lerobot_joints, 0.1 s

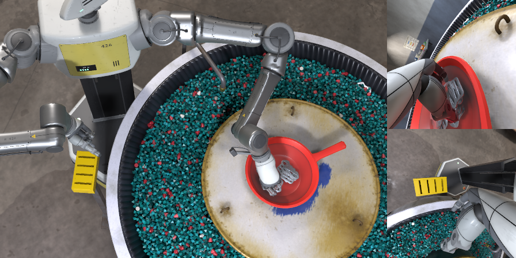R joints 83 62 -70 132 -83 66 55, 416 -62 300, 53 58 -62, -67 -17 -72, 50, tips 11 5 134, 16 97 135, 6 47 80, -11 43 72. L joints 49 89 -73 115 34 -56 64, 611 528 182, 0 34 -94, -99 -10 -3, 47, tips 12 -7 134, 16 -94 135, 6 -47 80, -11 -43 71. Torso joints 773. Base. Camera 1008 78 1885, -35 12 -93, 20 98 5
{"right_j1.pos": 82.9, "right_j2.pos": 62.4, "right_j3.pos": -70.0, "right_j4.pos": 131.6, "right_j5.pos": -82.7, "right_j6.pos": 66.4, "right_j7.pos": 55.0, "right_grip.pos": 49, "right_thumb_x.pos": 11.1, "right_thumb_y.pos": 5.0, "right_thumb_z.pos": 133.7, "right_index_x.pos": 16.3, "right_index_y.pos": 96.5, "right_index_z.pos": 135.3, "right_middle_x.pos": 6.3, "right_middle_y.pos": 46.9, "right_middle_z.pos": 80.1, "right_ring_x.pos": -10.9, "right_ring_y.pos": 43.5, "right_ring_z.pos": 71.7, "left_j1.pos": 49.3, "left_j2.pos": 88.9, "left_j3.pos": -73.1, "left_j4.pos": 114.5, "left_j5.pos": 33.5, "left_j6.pos": -56.5, "left_j7.pos": 63.8, "left_grip.pos": 45, "left_thumb_x.pos": 11.5, "left_thumb_y.pos": -7.4, "left_thumb_z.pos": 133.6, "left_index_x.pos": 16.3, "left_index_y.pos": -93.9, "left_index_z.pos": 135.4, "left_middle_x.pos": 6.3, "left_middle_y.pos": -47.0, "left_middle_z.pos": 80.2, "left_ring_x.pos": -11.1, "left_ring_y.pos": -43.3, "left_ring_z.pos": 71.2, "t1.pos": 773.2, "forward.pos": 0.0, "left.pos": 0.0, "turn_left.pos": 0.0}

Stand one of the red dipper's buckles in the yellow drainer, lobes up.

{"right_j1.pos": 84.5, "right_j2.pos": 60.6, "right_j3.pos": -70.6, "right_j4.pos": 131.5, "right_j5.pos": -84.5, "right_j6.pos": 67.7, "right_j7.pos": 56.2, "right_grip.pos": 36, "right_thumb_x.pos": 13.2, "right_thumb_y.pos": 15.6, "right_thumb_z.pos": 133.7, "right_index_x.pos": 16.2, "right_index_y.pos": 85.9, "right_index_z.pos": 135.3, "right_middle_x.pos": 6.3, "right_middle_y.pos": 46.9, "right_middle_z.pos": 80.2, "right_ring_x.pos": -10.5, "right_ring_y.pos": 43.6, "right_ring_z.pos": 71.5, "left_j1.pos": 49.2, "left_j2.pos": 89.1, "left_j3.pos": -73.0, "left_j4.pos": 114.7, "left_j5.pos": 33.5, "left_j6.pos": -56.1, "left_j7.pos": 63.5, "left_grip.pos": 39, "left_thumb_x.pos": 12.5, "left_thumb_y.pos": -12.3, "left_thumb_z.pos": 133.7, "left_index_x.pos": 16.3, "left_index_y.pos": -89.0, "left_index_z.pos": 135.4, "left_middle_x.pos": 6.5, "left_middle_y.pos": -47.0, "left_middle_z.pos": 80.5, "left_ring_x.pos": -11.1, "left_ring_y.pos": -43.4, "left_ring_z.pos": 71.3, "t1.pos": 773.2, "forward.pos": 0.1, "left.pos": 0.0, "turn_left.pos": 0.0}
